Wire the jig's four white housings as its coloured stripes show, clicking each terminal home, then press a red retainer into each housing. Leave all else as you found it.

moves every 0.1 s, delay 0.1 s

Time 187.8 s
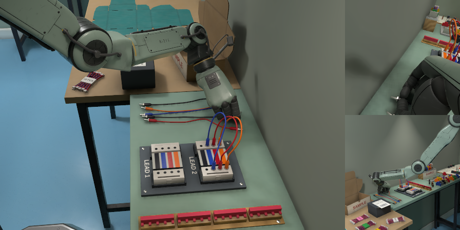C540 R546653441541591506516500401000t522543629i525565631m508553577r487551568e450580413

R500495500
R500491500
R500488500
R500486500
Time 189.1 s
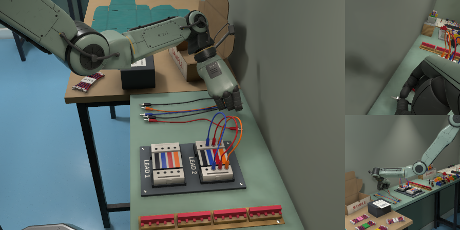C540 R546644441541591506517499401000t522543629i525565631m508554576r487551568e449582411

R488482503497490501500t501510496
R486481504496489501500i501490494
R483479505495488501500
R481476506495486501500
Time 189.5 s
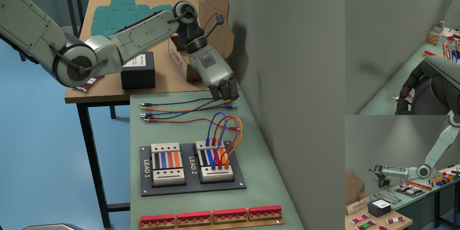C540 R540635443538592508532495405000t522544629i525565631m508554576r487551568e442587408

R478474507495485501500
R475474507494484501500
R473475508494483501500
R472476508494482501500
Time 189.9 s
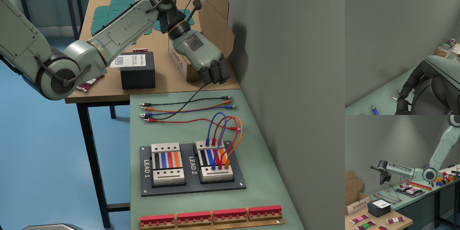C540 R529624446535593509554488417000t522544630i525565631m508554576r487551568e433592403

R472478508493482501500
R472479508493483501500
R472480508494483501500
R472482508494482501500
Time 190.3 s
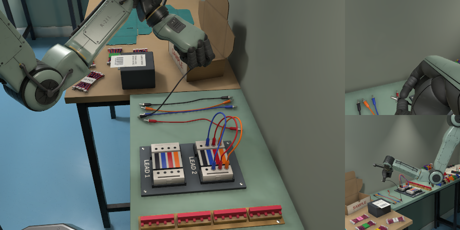C540 R516613449531595508574481436000t522544630i525565631m508554576r487551568e424596398

R474483507494482501500
R476484506494483501500
R478485505494483501500
R481485503494483500500
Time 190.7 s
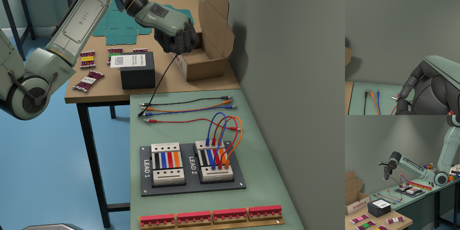C540 R503605452528596507590476464000t522544630i525565631m508554576r487551568e416599392

R484485502494483500500
R487486501494483501500
R490487499493482500500
R492487498493482500500
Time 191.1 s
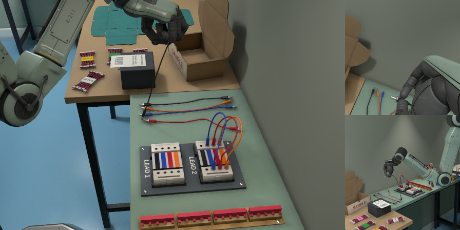C540 R497599453526596505596474488000t522543630i525565631m508554576r487551568e414600390

R494487497494483500500
R497489496494483499500
R498490495494483499500
R499490494494483499500
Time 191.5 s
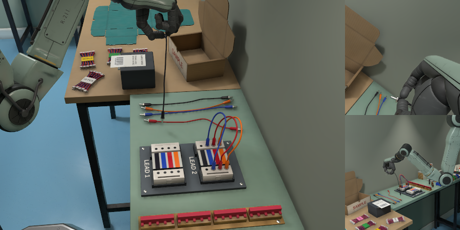C540 R495594451527596502595473517000t522543630i525565631m508554576r487551568e413601386

R500491493493483499500
R501492492493483499500
R501494492494483499500
R502495491494483498500
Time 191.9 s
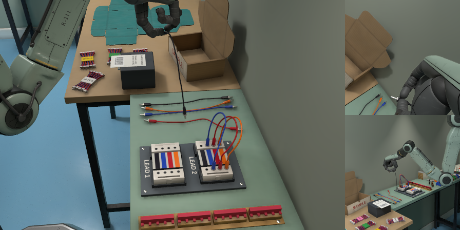C540 R495590448528596499586475544000t522543630i525565631m508554576r487551568e413601384

R502496489493483498500
R502496489493483498500
R502497488494483498500
R503498488494483498500
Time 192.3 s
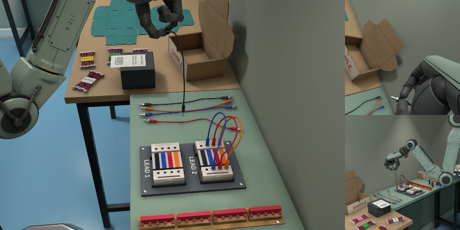C540 R496588443532595497570478568000t522543630i525565631m508554576r487551568e414601382

R503498488494483498500
R503499488494483497500
R503500487493483497500
R503500487493483497500
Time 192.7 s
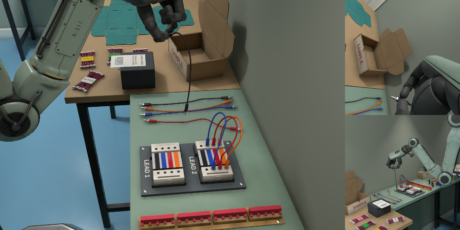C540 R498588438537593498548483586000t522543630i525565631m508554576r487551568e416601380

R503499488494483497500t502511494i502491495
R503499488494483497500
R503500489494483497500
R503500489495483498500
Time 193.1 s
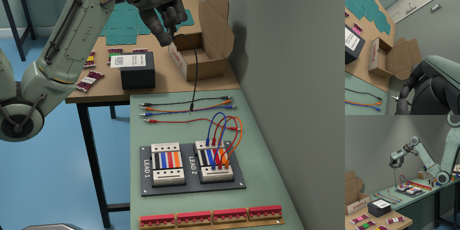C540 R499587432542591499523490597000t522544630i525565631m508554576r487551568e420601379

R502500490495485498500
R502499492496487497500
R502500494497489498500
R502500494497491499500
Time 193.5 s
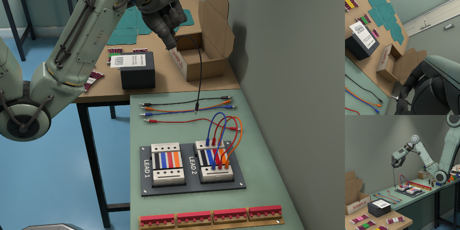C540 R500587428546589504498496600000t522544630i525565631m508555576r487551568e425599379

R501499496497493499500
R501499497498495499500
hold
hold
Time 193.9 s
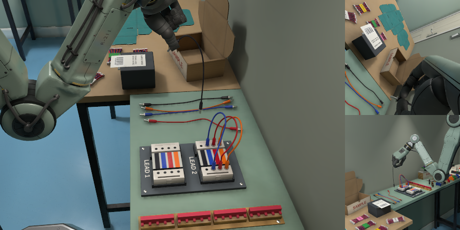C540 R501587427547588505490500600000t522544630i525565631m508555576r487551568e427599379

hold
hold
hold
hold
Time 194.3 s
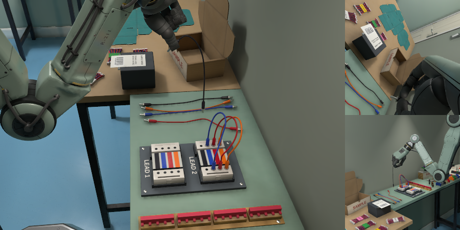C540 R501587427547588505490500600000t522544630i525565631m508555576r487551568e427599379

hold
hold
hold
hold
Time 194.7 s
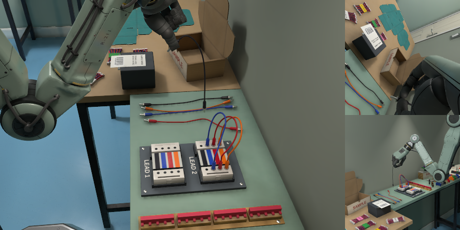C540 R501587427547588505490500600000t522544630i525565631m508554576r487551568e427599379

hold
hold
hold
R500502501
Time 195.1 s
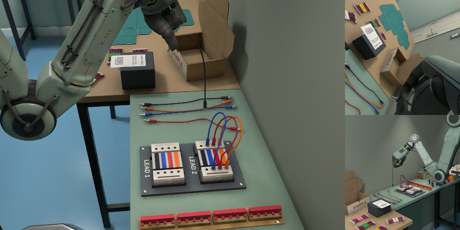C540 R501587427547588505490500600000t522544630i525565631m508554576r487551568e427599379

R501504503
R501507503
R501509503
R501512504
